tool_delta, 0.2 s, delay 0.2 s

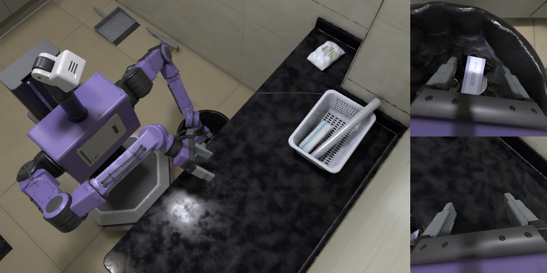R -54 1144 449, 76 61 -22, 7 -42 -91, 94. L -84 1765 780, 32 86 -40, -79 1 -61, 80. Camera 2035, -5 90 44, 100 6 0

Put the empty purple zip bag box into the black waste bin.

R500500500 L545505430504495498500
